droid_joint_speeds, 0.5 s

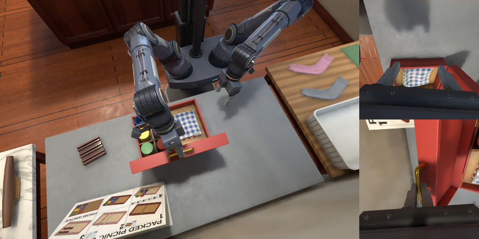R joints 11 28 15 48 -13 74 -98, 633 -313 1124, 52 20 -83, -85 1 -53, 9. L joints -3 30 50 98 -38 64 -27, 410 -37 976, 17 -24 -95, 98 0 18, 80. Torso joints 409. Base. Camera 758 -345 1730, -36 10 -93, 30 95 -2

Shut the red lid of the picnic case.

[0.07, -0.22, 0.02, 0.27, 0.07, -0.03, -0.02, 0.95, 0.00, 0.00, 0.00, 0.00, 0.00, 0.00, 0.00, 0.27, 0.000, 0.000, 0.000, 0.000]
